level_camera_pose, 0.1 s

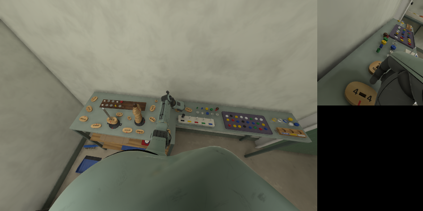R 189 856 601, 1 97 24, 100 0 -4, 40, tips 20 15 148, 20 96 147, 8 52 84, -13 49 75. Base. Head -40 54. Camera 886, 0 80 59, 100 0 0
R547714400501597524600500496040t500500500i500500500m500500500r500500500 B500500500 E500500

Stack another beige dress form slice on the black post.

R548718401501597524600500497040t501502499m499500504r500500504
